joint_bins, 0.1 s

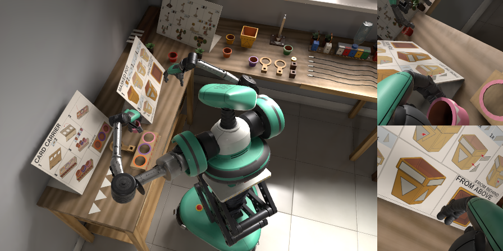R joints 85 18 -51 92 53 -85 17, 611 21 877, 1 -2 -100, 78 63 -1, 79, tips 15 0 125, 24 94 125, 7 94 125, -10 40 66, -21 40 59. L joints 71 107 -49 125 118 -54 -41, 447 332 868, 12 8 -99, -58 82 -1, 53, tips 15 -13 124, 24 -80 125, 6 -81 125, -10 -42 56, -22 -41 51. Torso joints 114. Base. Camera -447 492 2153, 49 -26 -83, -47 -88 0

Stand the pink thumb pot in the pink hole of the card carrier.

128 128 128 128 128 128 128 210 128 128 128 128 128 128 128 128 128 128 128 128 128 128 128 130 131 126 135 132 127 118 101 128 128 128 128 128 128 128 128 128 128 128 128 128 128 128 128 128 128 128
